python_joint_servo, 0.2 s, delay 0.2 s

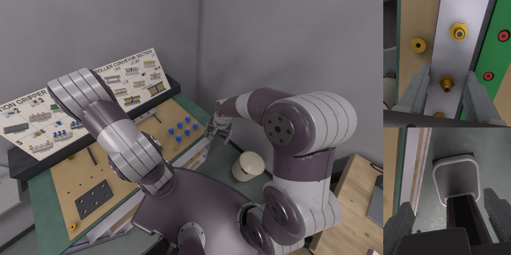R joints -38 19 10 110 0 42 38, 347 36 1062, 0 0 -100, 0 -100 0, 94. L joints 68 -1 42 127 -1 12 -93, 141 388 967, 0 -1 -100, 43 90 -1, 43. Torso joints 769. Base. Camera 6 29 1633, 51 21 -83, 38 -92 0
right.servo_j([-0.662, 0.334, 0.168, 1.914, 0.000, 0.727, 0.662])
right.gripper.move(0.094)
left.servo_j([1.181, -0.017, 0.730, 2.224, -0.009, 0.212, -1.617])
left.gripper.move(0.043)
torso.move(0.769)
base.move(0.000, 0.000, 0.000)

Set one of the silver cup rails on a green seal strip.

left.servo_j([1.185, 0.032, 0.775, 2.197, -0.009, 0.144, -1.621])
left.gripper.move(0.033)
